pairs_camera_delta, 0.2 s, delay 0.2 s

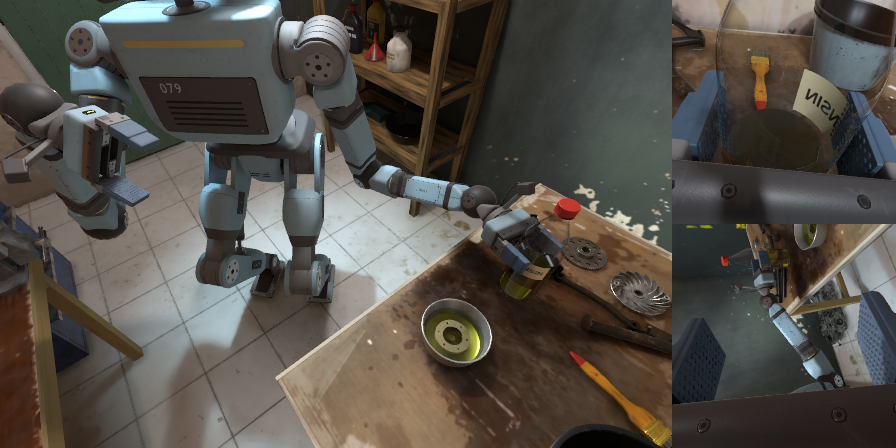R -300 -81 496, 86 51 7, -46 70 55, 94. L 398 64 645, 40 67 -63, -91 34 -22, 74. Camera 1485, -6 -67 -74

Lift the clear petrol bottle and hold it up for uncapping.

R: position x=+0 y=+0 z=+0 | L: position x=+0 y=-3 z=-4 rotation rx=-0.1 ry=+0.0 rz=-0.1 grip=-2
